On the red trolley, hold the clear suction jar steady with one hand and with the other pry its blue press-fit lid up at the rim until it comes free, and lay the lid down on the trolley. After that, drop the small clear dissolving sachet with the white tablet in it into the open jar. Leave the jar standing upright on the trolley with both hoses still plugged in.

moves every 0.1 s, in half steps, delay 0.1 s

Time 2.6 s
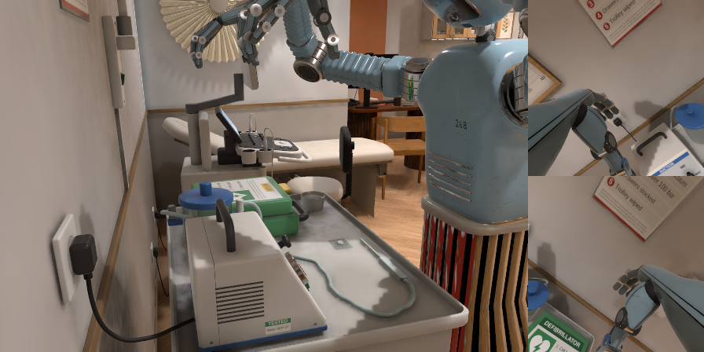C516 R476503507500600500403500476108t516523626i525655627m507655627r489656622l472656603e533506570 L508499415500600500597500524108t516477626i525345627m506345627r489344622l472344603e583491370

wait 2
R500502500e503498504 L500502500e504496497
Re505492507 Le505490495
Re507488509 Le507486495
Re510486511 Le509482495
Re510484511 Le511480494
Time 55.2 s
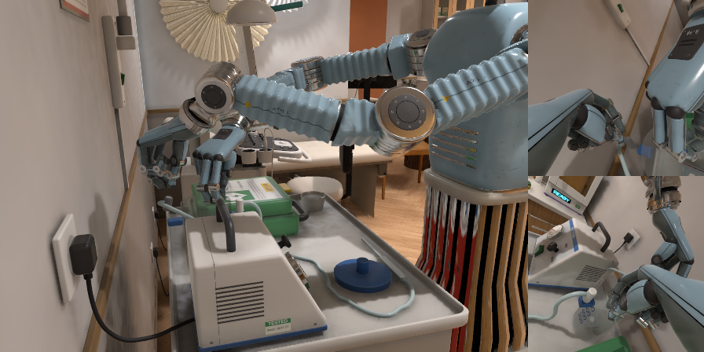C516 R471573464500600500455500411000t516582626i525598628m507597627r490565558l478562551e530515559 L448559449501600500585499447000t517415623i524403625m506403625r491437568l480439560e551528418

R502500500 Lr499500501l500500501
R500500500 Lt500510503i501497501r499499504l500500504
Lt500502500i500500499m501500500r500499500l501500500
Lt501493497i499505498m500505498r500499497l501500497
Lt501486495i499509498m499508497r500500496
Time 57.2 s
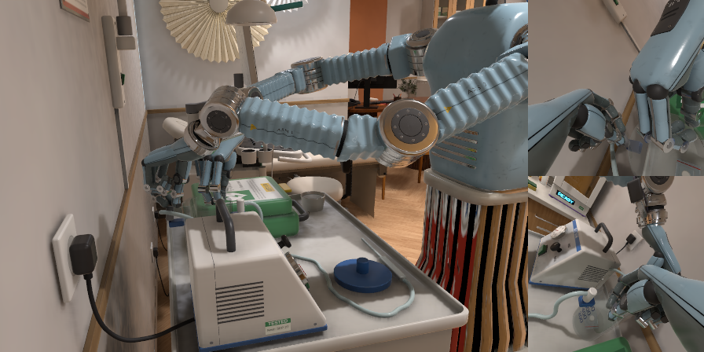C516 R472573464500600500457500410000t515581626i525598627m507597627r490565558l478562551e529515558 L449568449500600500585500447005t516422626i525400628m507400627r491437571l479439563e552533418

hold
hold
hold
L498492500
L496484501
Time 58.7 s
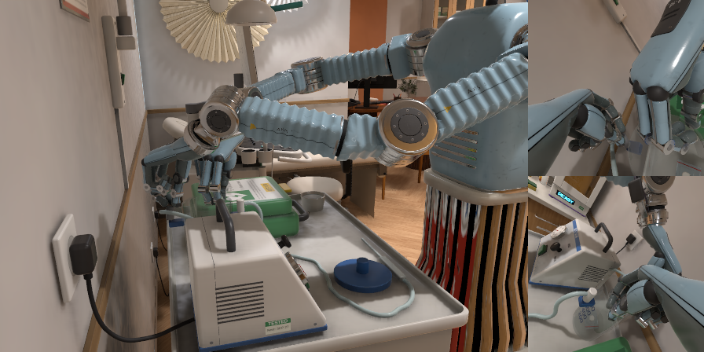C516 R472573464500600500457500410000t515581626i525598627m507597627r490565558l478562551e529515558 L449568449500600500585500447005t516422626i525400628m507400627r491437571l479439563e552532418

hold
hold
L504500501497500496500
L505498503493500493500
L505500503493500491500
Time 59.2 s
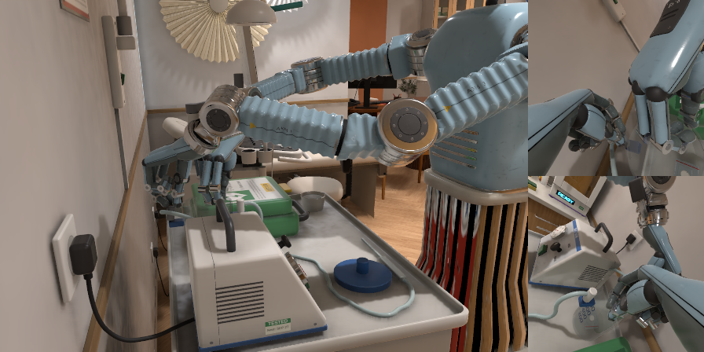C516 R472573464500600500457500410000t515581626i525598627m507597627r490565558l478562551e529515558 L450568449502600499585498447005t516422626i525400628m507400627r491437571l479439563e552532418

L507500503495500491500
hold
hold
Lm501500501
hold
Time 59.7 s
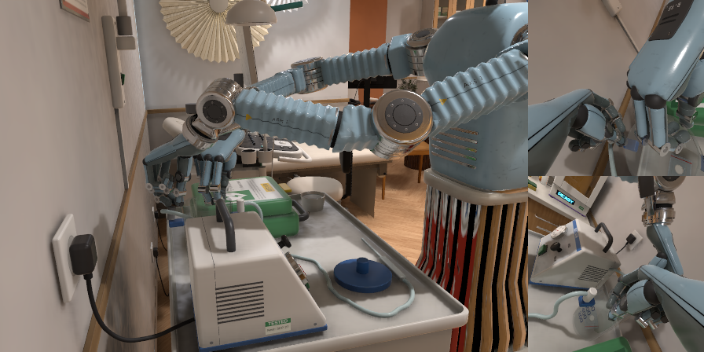C516 R472573464500600500457500410000t515581626i525598627m507597627r490565558l478562551e529515558 L451568450507600496585492447005t516422626i525400628m507400627r491437571l479439563e551529420

L500500500500500498500
R500496500 L498500500497500496500
R500494500500498500500 L498498500495500493500
R496494501500496500500 L496496499495500493500
R494496503500496500500 L495494497495502493500m499500501
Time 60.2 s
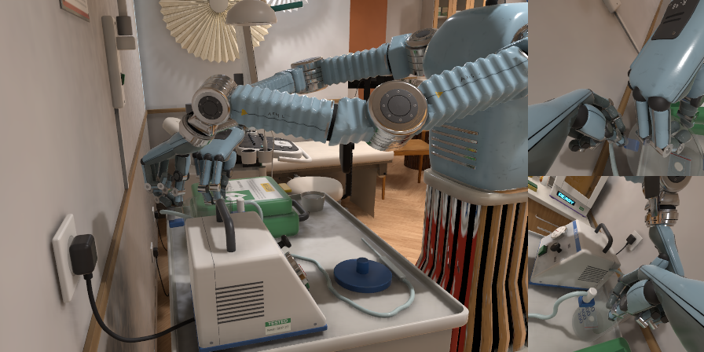C516 R471572464500600500458500409000t515581626i525598627m507597627r490565558l478562551e529515558 L450568449511599493584487448005t516422626i525400628m508400628r491437571l479439563e549526422

R494498503500496500500 L495496497495500495500m499500500
R494500503500494500500 L497498496497500496500
R496502503 L499502496
R496502503500498500500 L500504498
hold
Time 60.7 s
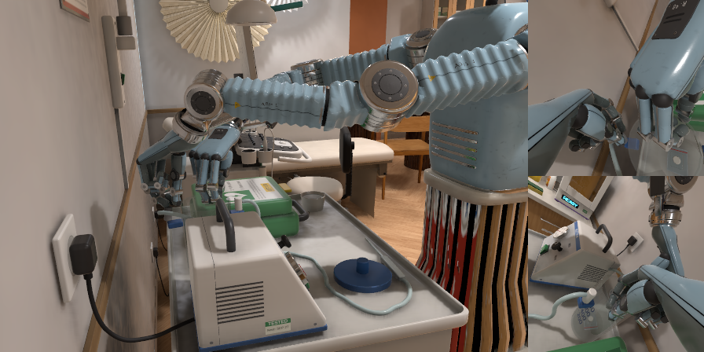C516 R470573465500600500462500408000t515581626i525598627m507597627r490565558l478562551e529517557 L450568449515598491583483447005t516422626i525400628m507400628r491437571l479439563e546518425

R500502500
Lm500499500
hold
hold
hold
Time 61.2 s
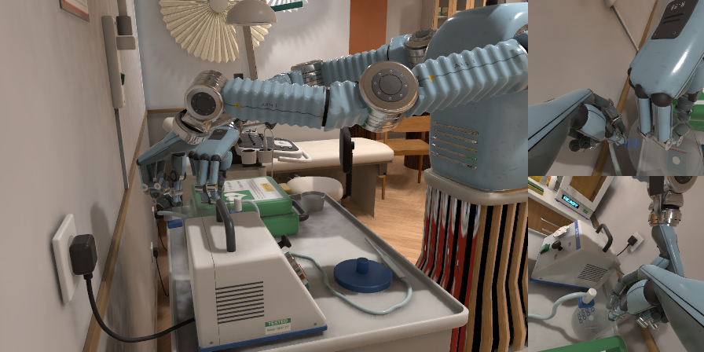C516 R470573465500600500462500408000t515581626i525597627m507597627r490565558l478562551e529517557 L449568449515598491583483448005t516422626i525400628m507400627r491437571l479439563e546518426

hold
L502496500
L502494500
L504496501
L508498501
Rt501509497i500495498m499494497 L512500500
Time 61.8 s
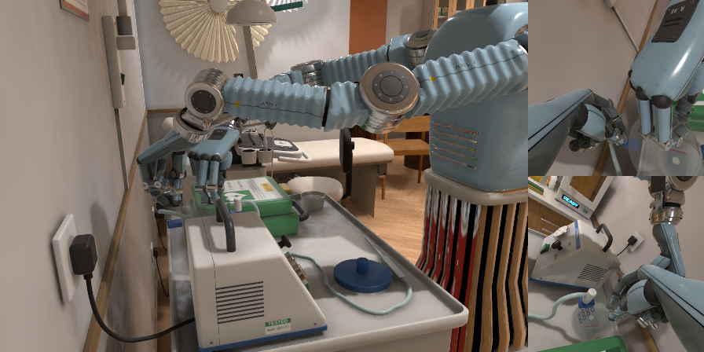C516 R470573465500600500462500408000t515581626i525597627m507597627r490565558l478562551e529517557 L450567449515599491583483448005t516422626i525400628m507400627r491437571l479439563e547519425

L510500501
hold
L502500502
Lm501501500
L502500500
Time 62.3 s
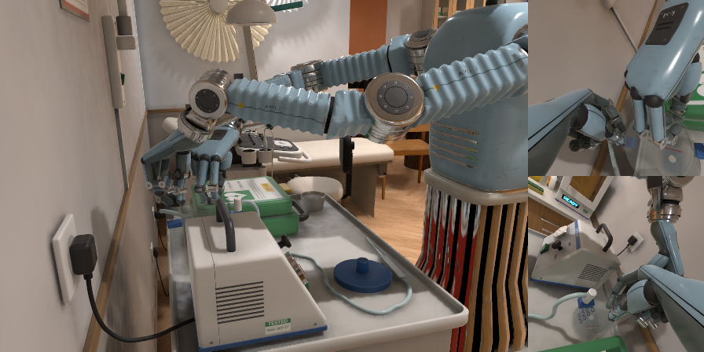C516 R470573465500600500462500408000t515581626i526597627m507597627r490565558l478562551e529517557 L452567449515598491583483448005t516422626i525400628m507400627r491437571l479439563e548523423

hold
hold
Lm499500500
hold
R502496500
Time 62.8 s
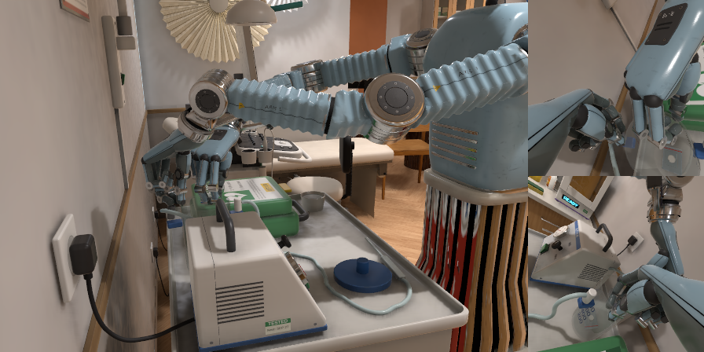C516 R470573465500600500462500408000t515581626i526597627m507597627r490565558l478562551e529517557 L452567449515598491583483448005t516422626i525400628m507400627r491437571l479439563e548523422

R502494500500502500500
R500494500500504500500
R500496502500506500500
R500500502500506502500
R502500500500506502500
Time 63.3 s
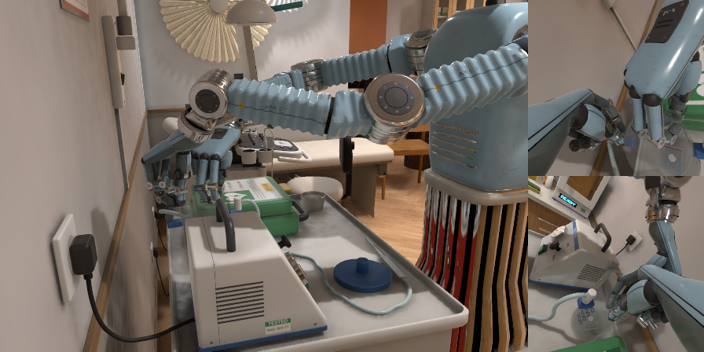C516 R470572465500600500459500409000t515581626i526597627m507598627r490565558l478562551e529516557 L452567449515598491583483448005t516422626i525400628m507400627r491437571l479439563e548523422

R502500500
R500502500
hold
Lm500499500
hold
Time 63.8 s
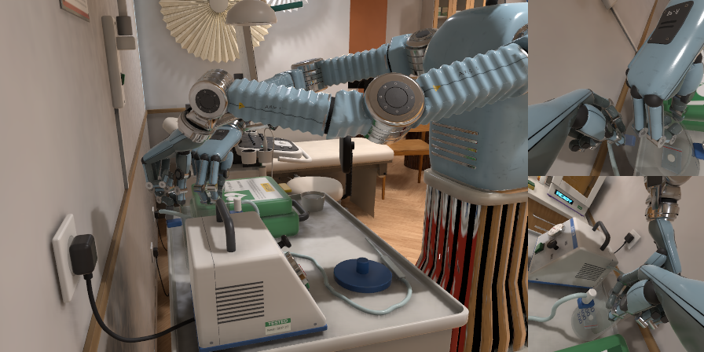C516 R470573465500600500457500410000t515581626i526597627m507598627r490565558l478562551e530516558 L452567449515598491583483448005t516422626i525400628m507400627r491437571l479439563e548523423

hold
hold
L500492500
L500484498503500504500
L496478499505500507500
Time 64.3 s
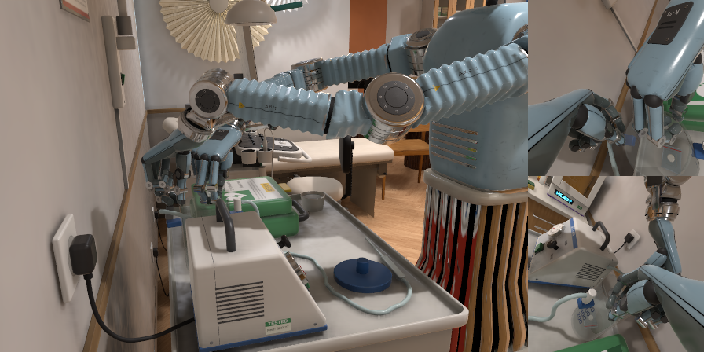C516 R470573465500600500457499410000t515581626i526597627m507598627r490565558l478562551e530516558 L452567449515598491583483448005t516422626i525400628m507400627r491437571l479439563e548523423

L493478497505500509500
L490484499505500509500m500501500
L490492499505500507500
Rt502509497 L494496499505500505500
hold
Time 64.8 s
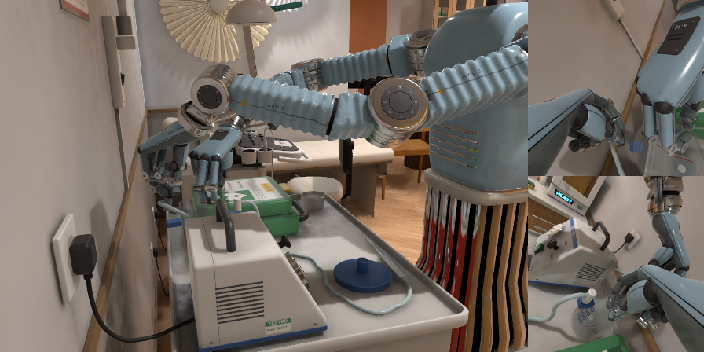C516 R470573465500600500457499410000t515581626i526597627m507598627r490565558l478562551e530516558 L449562449507600495584491447005t516422626i525400628m507400627r491437571l479439563e549524421

hold
hold
L500506502
L498510502
L500514502
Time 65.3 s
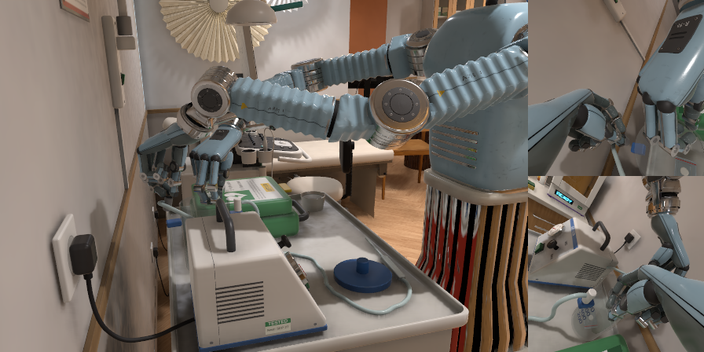C516 R470573465500600500457500410000t516581626i526597627m507598627r490565558l478562551e529516558 L449563449506600497584493447005t516422626i525400628m507401627r491437571l479439563e549525420

L502514502
L504514501
L504512501
L504512501
L504510501
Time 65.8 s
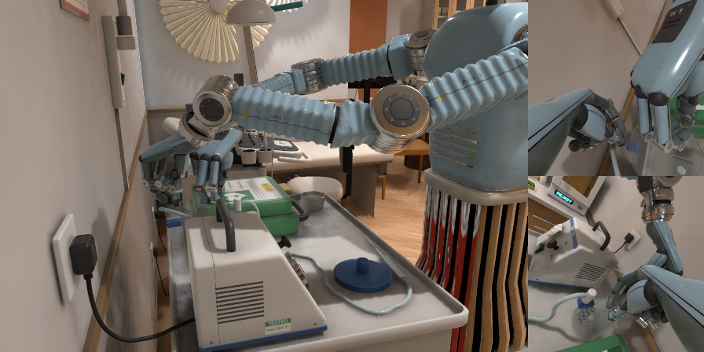C516 R470573465500600500457499410000t516581626i526597627m507598627r490565558l478562551e530516558 L449567450506600497584493447005t516422626i525400628m507401627r491437571l479439563e550527421

L502508500
L502508500m500499501
L500508500
L498508498
L498510498m501499501
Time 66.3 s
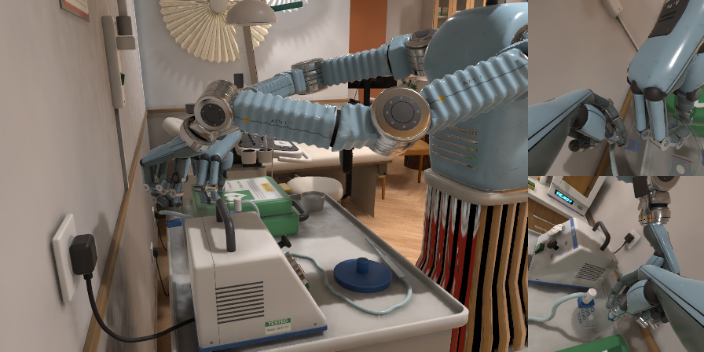C516 R470573465500600500457499410000t516581626i526597627m507598627r490565558l478562551e530516558 L449568450506600497584493447005t516422626i525400628m506401627r491437571l479439563e550528421

L500510498i501500500m501498501
L500510498
Lm500497502
L502510500
hold
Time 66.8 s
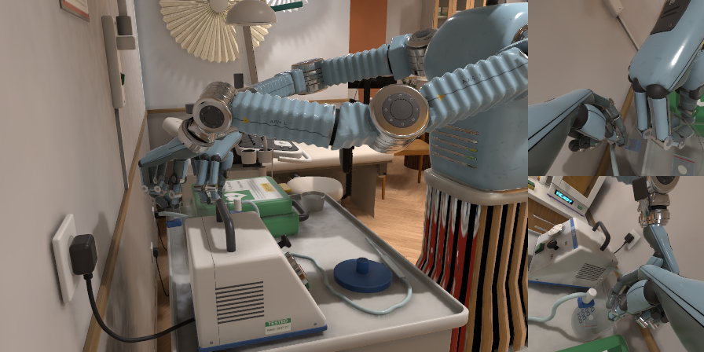C516 R470573465500600500457499410000t516581626i526597627m507598627r490565558l478562551e529516558 L448569449505600497584494447004t516422626i526401627m507401626r491437571l479439563e549527421

hold
Lm500497502
L504512497
L504514497m500496503
L505518495
L505522495i500499501
L506524497
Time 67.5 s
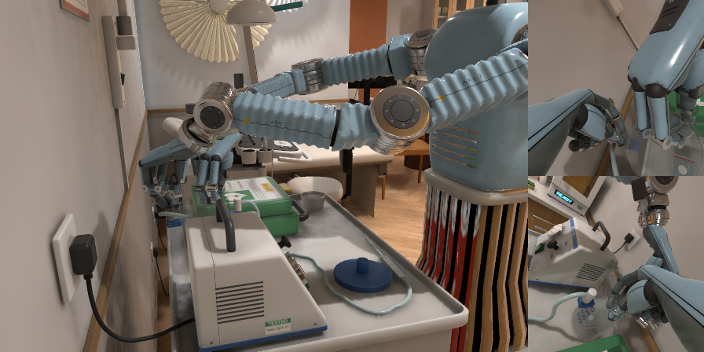C516 R470573465499600500457499410000t516581626i526597627m507598627r490565558l478562551e529516558 L449569449505600497584494447004t516422626i526401627m507401626r491437571l479439563e550528421

L506526499i500498501
Lm501496503
hold
Li500497502m501495503
hold
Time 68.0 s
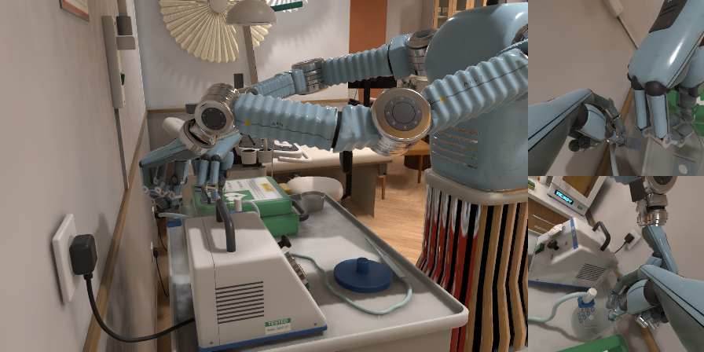C516 R470573465499600500457499410000t516581626i526598627m507598627r490565558l478562551e529516558 L449569449504600497585495447004t516422626i525401626m507401627r491437571l479439563e550528421

Li500497503m500495504
L504522497
L504514497
R500500500 L502506498i501497503
L502500498i501497502
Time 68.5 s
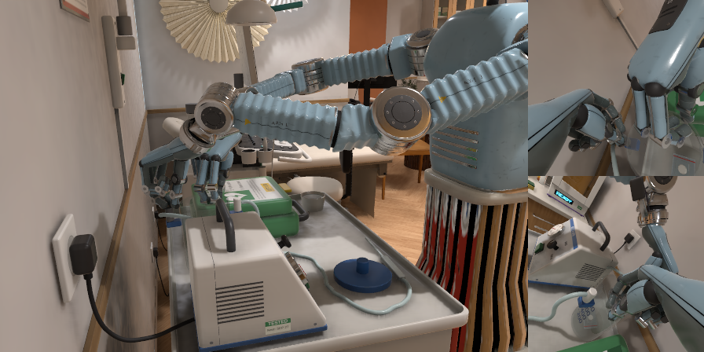C516 R470573465499600500457499410000t516581626i526598627m507598627r490565558l478562551e529516558 L449569449505600497584494447005t516422626i525400627m507400628r491437571l479439563e550528421

L500496498
L500494500m500498501
L500492500i500500499m500499500
Li500502498m500501498
Lm500503497
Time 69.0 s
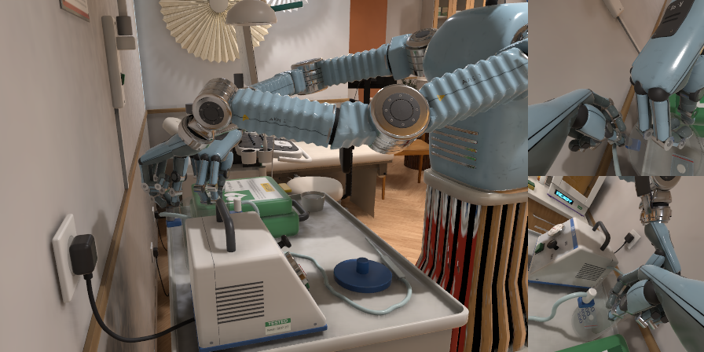C516 R470573465500600500457500410000t516581626i526598627m507598627r490565558l478562551e530516558 L449567449506600497584493447008t516422626i526398629m507397630r491437571l479439563e550527421

Lm500503498
Li500501500
hold
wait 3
Rt501505499i499497500m500497499 L504476497t500506500i500492500m500493500
Rt500501500i500500501m500499500 L509452493i500494500m500495500
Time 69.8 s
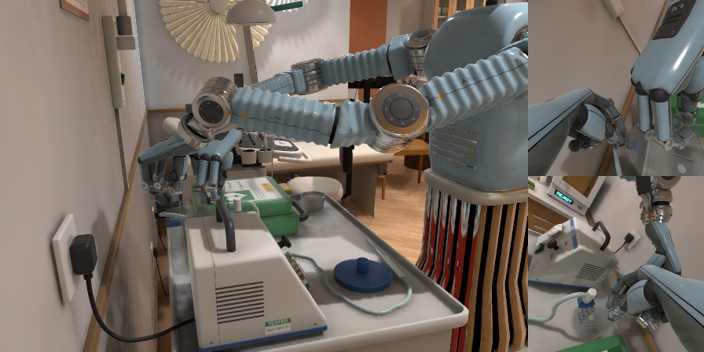C516 R470573465500600500457500410000t516581626i526598627m507598627r490565558l478562551e530516558 L449567449506600497584493447005t516422626i526400628m507400628r491437571l479439563e549527421

Rt500499500i500502500m500502500 L517440479500496502500t500510502i500484500m500484500
Rt500496501i500504500m500505500 L525438466503494504500t500526501i500476500m500478500
Rt500490502i500511499m500511500r500500502l500500502 L540434452503490504500t500535500i499469499m500473501
Rt500484499i500515499m500513500r500500505l502497504 L552434442505488505500t500530498i499475499m500474499
Rt501490499i500510500m500509500r500499505l501500505 L568442438505486503500i500485499m500483499l501500500
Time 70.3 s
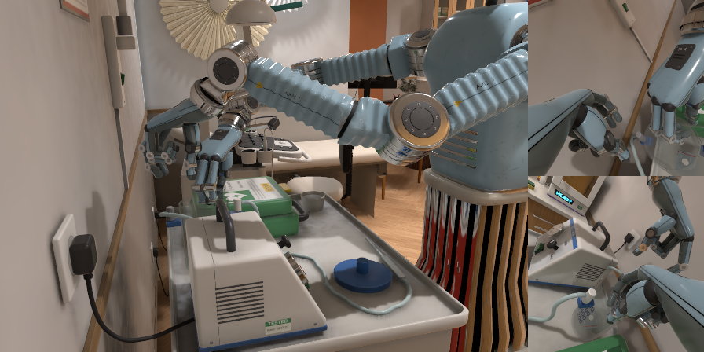C516 R470573465500600500457500410015t516574628i526606627m507606627r490565559l478562552e529516558 L456549440502600498588497452067t516453628i526368628m507370629r491437571l479439563e553529411

R500496500t501495498r500499509l502498506 L580454440502486502500t500507498
R500478500l501500507 L589468447502486500500
R502456502t500499499m500501500r500501504e497470505 L596482454502486500500e558534441
R505442505t499481501i500512500m500513500r500500503 L603488457502486498500e561532445
R508440513500502500500t500477500i500524500m500525500r500500502l501501502 L603490457501486496500
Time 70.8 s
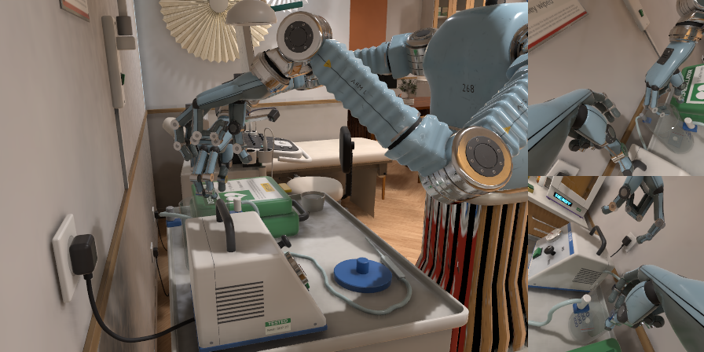C516 R470566465499600500457500410032t516564629i526613627m507613627r490564569l479560561e529513559 L479540426499600500594501465090t516465627i526358627m507358627r491437571l479439563e567540394

R519444536500508498500t500474498i499525499m500527500 L601492459499486496500
R531452560500512498500i499518500m500518500r500500502 L599492460499486496500
R540456579500514500500i500508500 L592492465499488496500
R545458589500516500500 L578492469499490496500
R548460592502518498500 L557494476502492498500
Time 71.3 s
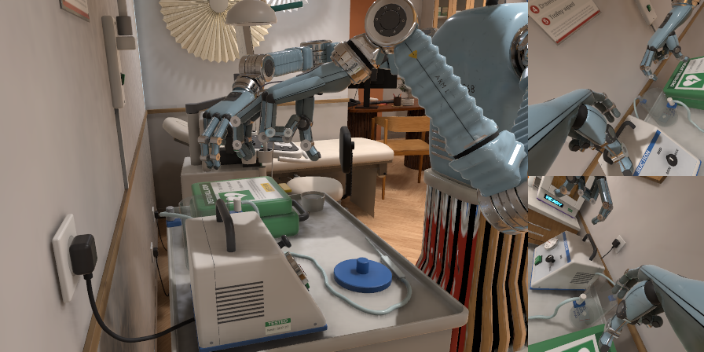C516 R477552480499600499448499415089t516536627i526642628m507642627r491564572l479561563e536503572 L505537416499600500597501478090t516465627i526358627m507358627r491437571l479439563e584547383

R548462592502518498500 L538498484502496498500
R542464583500516498500 L519500491
R538472569500514498500
R525478551502510498500
R517486536502506498500
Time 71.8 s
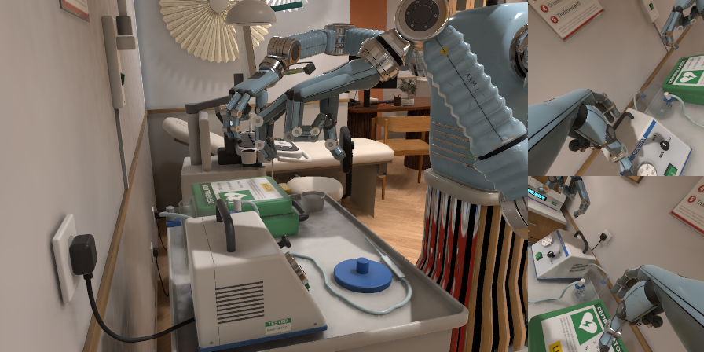C516 R488543502499600499435499424089t516536627i526642628m507642627r491564572l479561563e555491590 L512537413500600500598500481090t516465627i526358627m507358627r491437571l479439563e590548380

R508494517
R503498506
hold
hold
hold
